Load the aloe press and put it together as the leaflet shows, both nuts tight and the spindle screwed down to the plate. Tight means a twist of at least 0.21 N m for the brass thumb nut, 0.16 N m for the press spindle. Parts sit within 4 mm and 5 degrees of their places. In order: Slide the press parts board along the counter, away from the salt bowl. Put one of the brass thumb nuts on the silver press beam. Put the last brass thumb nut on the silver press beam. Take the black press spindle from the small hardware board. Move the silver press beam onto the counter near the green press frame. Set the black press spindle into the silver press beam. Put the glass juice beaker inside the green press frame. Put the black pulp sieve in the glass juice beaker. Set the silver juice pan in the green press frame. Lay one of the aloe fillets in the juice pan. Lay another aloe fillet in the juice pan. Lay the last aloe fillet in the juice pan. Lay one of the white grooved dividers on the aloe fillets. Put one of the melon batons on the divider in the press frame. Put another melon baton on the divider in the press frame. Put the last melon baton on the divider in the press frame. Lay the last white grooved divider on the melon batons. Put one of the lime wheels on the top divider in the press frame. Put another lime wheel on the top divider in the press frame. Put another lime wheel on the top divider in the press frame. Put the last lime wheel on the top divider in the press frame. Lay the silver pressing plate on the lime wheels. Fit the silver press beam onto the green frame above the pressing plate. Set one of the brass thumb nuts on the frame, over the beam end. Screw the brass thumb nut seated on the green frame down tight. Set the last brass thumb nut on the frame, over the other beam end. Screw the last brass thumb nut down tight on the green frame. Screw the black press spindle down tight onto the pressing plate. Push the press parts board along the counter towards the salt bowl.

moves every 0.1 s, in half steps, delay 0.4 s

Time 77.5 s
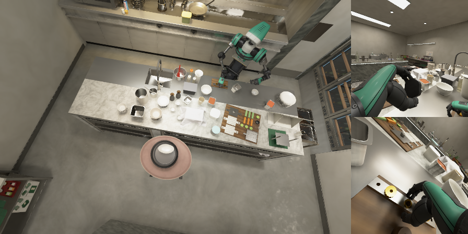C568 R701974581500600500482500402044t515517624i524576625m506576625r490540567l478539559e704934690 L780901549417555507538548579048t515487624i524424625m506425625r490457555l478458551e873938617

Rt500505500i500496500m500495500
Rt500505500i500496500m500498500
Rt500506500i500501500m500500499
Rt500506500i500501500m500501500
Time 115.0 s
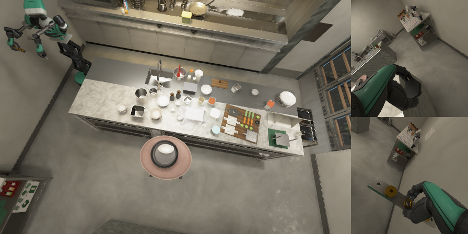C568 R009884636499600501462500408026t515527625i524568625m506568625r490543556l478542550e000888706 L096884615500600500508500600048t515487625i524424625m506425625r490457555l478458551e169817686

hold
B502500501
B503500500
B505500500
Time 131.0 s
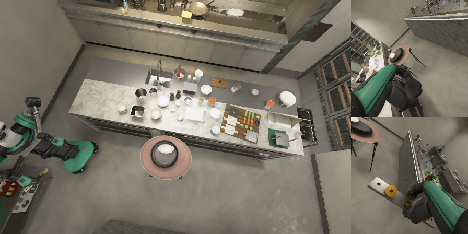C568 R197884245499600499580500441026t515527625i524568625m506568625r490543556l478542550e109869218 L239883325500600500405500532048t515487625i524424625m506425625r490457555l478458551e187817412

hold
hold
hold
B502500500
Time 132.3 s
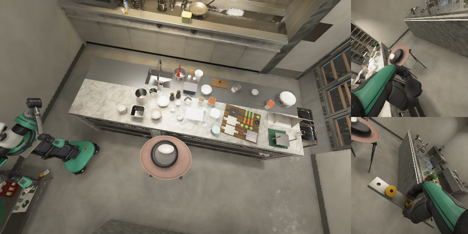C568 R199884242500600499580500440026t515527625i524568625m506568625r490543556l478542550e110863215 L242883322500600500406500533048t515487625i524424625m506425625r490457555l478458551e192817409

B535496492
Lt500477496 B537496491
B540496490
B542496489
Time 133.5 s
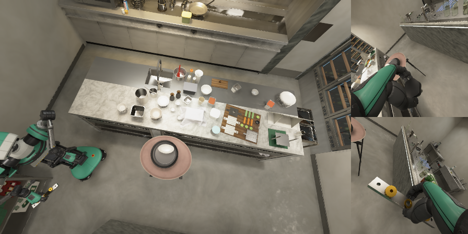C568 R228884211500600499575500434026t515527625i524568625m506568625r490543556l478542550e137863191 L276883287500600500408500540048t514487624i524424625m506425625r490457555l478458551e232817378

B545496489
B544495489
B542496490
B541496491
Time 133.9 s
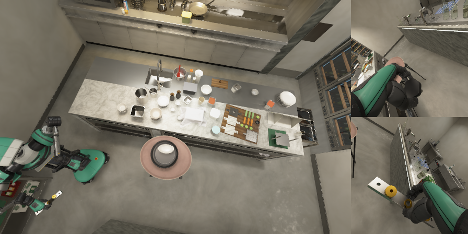C568 R240884196499600499573500432026t515527625i524568625m506568625r490543556l478542550e148863180 L290883271500600500410500543048t514487624i524424625m506425625r490457555l478458551e249817364

B539496491
Lt502477496 B537496491
B534496491
B531497492
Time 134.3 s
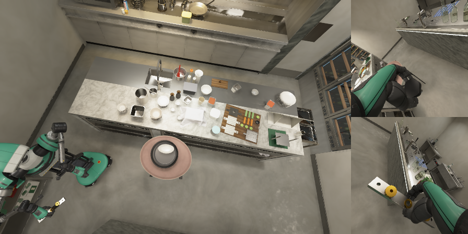C568 R249884184499600499571500430026t515527625i524568625m506568625r490543556l478542550e158863169 L302884258500600500411500545048t514487624i524424625m506425625r490457555l478458551e264817350

B528497493
B526498494
B522498495
B518498496
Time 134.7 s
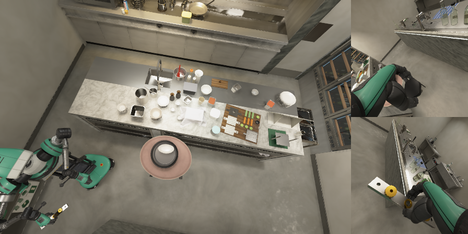C568 R259884171499600499569500428026t515527625i524568625m506568625r490543556l478542550e166863160 L314884243500600500412500548048t514487624i524424625m506425625r490457555l478458551e277817338

B515499496
B512499497
B508499498
hold
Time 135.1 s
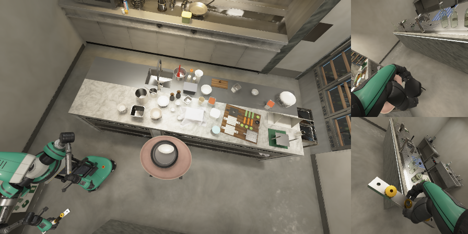C568 R264884163499600499568500427026t515527625i524568625m506568625r490543556l478542550e172863153 L320883234500600500413500549048t514487624i524424625m506425625r490457555l478458551e286817329

B502500500
B503500501
B507499502
Lt503477496 B510498503
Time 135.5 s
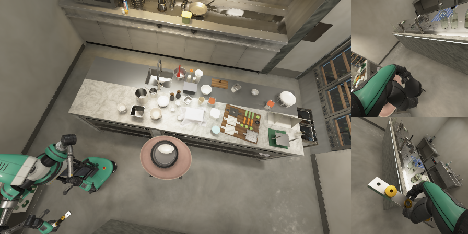C568 R268884159499600499568500426026t515527625i524568625m506568625r490543556l478542550e174863150 L324884229500600500413500550048t514487624i524424625m506425625r490457555l478458551e290817325

B514498505
B517498506
B520498507
B523497507
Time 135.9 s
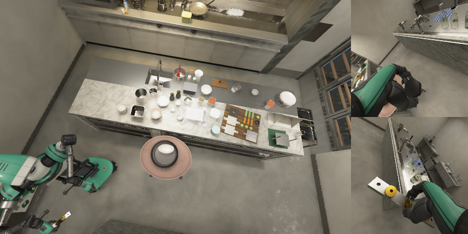C568 R268884158500600499568500426026t515527625i524568625m506568625r490543556l478542550e175863149 L324883229500600500413500550048t514487624i524424625m506425625r490457555l478458551e291817324

B526496508
B529496509
B531496511
B534496511
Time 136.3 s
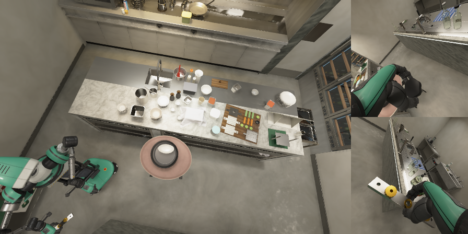C568 R275884154499600499569500427026t515527625i524568625m506568625r490543556l478542550e182863143 L330883225500600500412500548048t515487625i524424625m506425625r490457555l478458551e295817321

B537495512
B539495512
B540495513
B542495514
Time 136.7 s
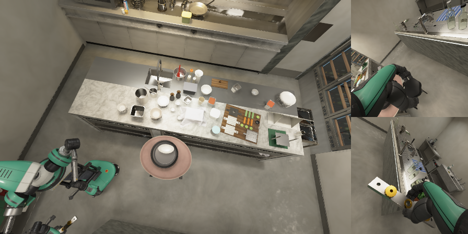C568 R285884148500600499571500429026t515527625i524568625m506568625r490543556l478542550e193863135 L338883221500600500411500546048t515487625i524424625m506425625r490457555l478458551e301817315

B544494514
B545494515
B545494515
B546494515
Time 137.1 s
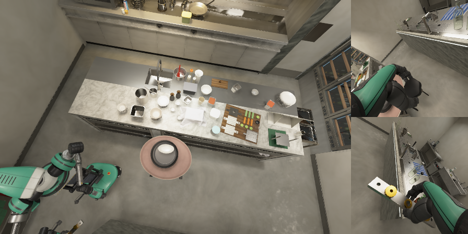C568 R300884139500600499573500432026t515527625i524568625m506568625r490543556l478542550e208863123 L351883214500600500410500543048t515487625i524424625m506425625r490457555l478458551e310817307

B547494515
B548494515
B547494515
B547494515
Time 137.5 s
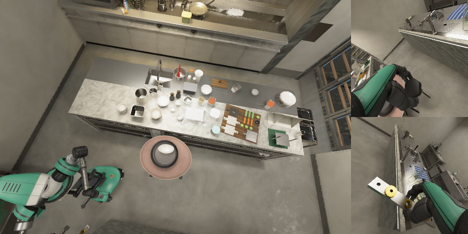C568 R318884131500600499576500435026t515527625i524568625m506568625r490543556l478542550e227863111 L366883207500600500408500539048t515487625i524424625m506425625r490457555l478458551e321817298

Lt501477496 B546494515
B546494515
B544494515
B543495514
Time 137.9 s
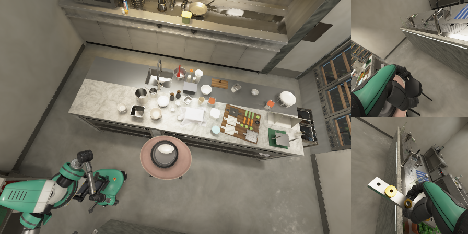C568 R335884123500600499578500437026t515527625i524568625m506568625r490543556l478542550e246863098 L379883201500600500407500536048t515487625i524424625m506425625r490457555l478458551e333817290

B541495513
B540495513
Rt503534486i499483494 B538495513
B536495512
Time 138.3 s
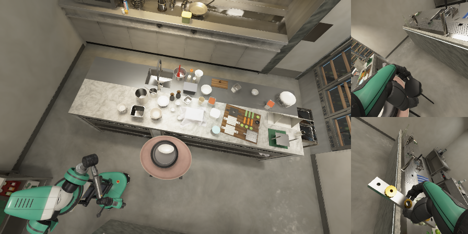C568 R356884114500600499581500441026t515527625i524568625m506568625r490543556l478542550e267863087 L397883194500600500405500531048t515487625i524424625m506425625r490457555l478458551e345817282

B533495510
B530496510
B528497509
B525497508
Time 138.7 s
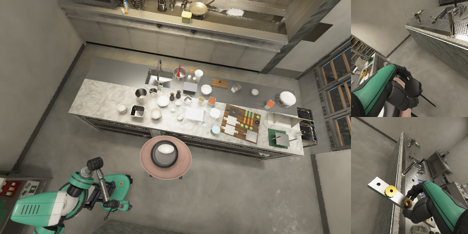C568 R373884108500600499583500444026t515527625i524568625m506568625r490543556l478542550e284863078 L411883190500600500404500528048t515487625i524424625m506425625r490457555l478458551e356817275

B522496507
B519497506
Rt505534487i497484495 B516498505
B512499504
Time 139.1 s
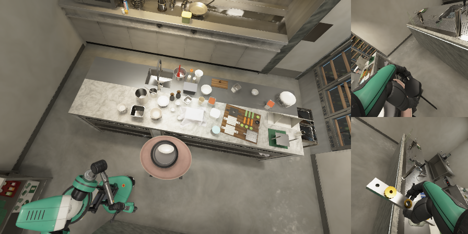C568 R385884104500600499584500446026t514527625i525567625m507568625r490543556l478542550e299863071 L421884187500600500403500526048t515487625i524424625m506425625r490457555l478458551e364817271

B509499503
B506499502
hold
B503500502
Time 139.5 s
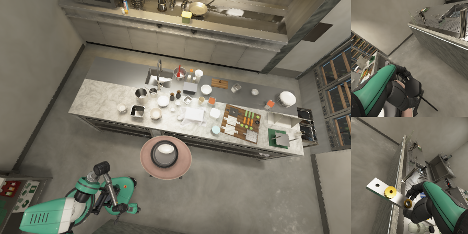C568 R394884102500600499585500448026t514527625i525567625m507568625r490543556l478542550e308863067 L428884185500600500403500524048t515487625i524424625m506425625r490457555l478458551e370817267

B507500503
B513500505
Lt500477496m501510498 B518500507
B523501510
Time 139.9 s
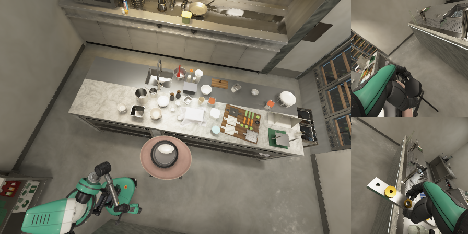C568 R398884101500600499586500449026t515527625i525568625m507568625r490543556l478542550e311863065 L432884184500600500403500523048t515487625i524424625m506425625r490457555l478458551e371817267

B527500512
Rt506534486i497483494 B531501514
B535501516
B538501517
